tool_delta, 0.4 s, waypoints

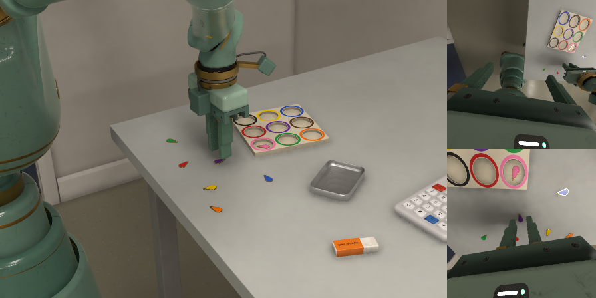R -25 624 1036, 0 100 -1, 55 -1 -84, 22. L -79 398 1277, 0 100 0, 31 0 -95, 110. Camera 654, -2 52 85, 100 3 0

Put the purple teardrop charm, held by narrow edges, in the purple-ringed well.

R498497520500500499497 L501500500
